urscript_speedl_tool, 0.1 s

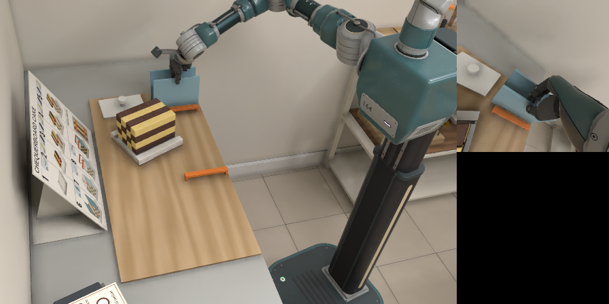R -80 987 1390, 0 100 1, -30 -1 95, 2, tips 15 39 125, 24 56 126, 6 56 126, -10 40 63, -21 39 57. Base. Camera 1128, 7 68 73, 100 -10 0

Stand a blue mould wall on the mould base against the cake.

speedl(in_tool([0.000, 0.000, 0.000, 0.00, 0.00, 0.00]), a=5)
rq_move(255)
set_thumb([0.000, 0.000, 0.000])
set_index([0.000, 0.000, 0.000])
set_middle([0.000, 0.000, 0.000])
set_ring([0.000, 0.000, 0.000])
set_little([0.000, 0.000, 0.000])
set_base([0.000, 0.000, 0.00])
